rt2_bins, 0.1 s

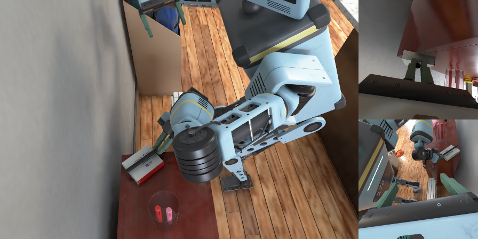R 404 -62 1038, -32 73 -60, 95 28 -16, 110. L 457 255 775, 61 44 -66, -59 81 -1, 13. Camera 425 688 1541, -5 -58 -81, -100 8 1

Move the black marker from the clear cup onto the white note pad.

0 128 128 128 128 128 128 0 128 129 126 128 128 128 255
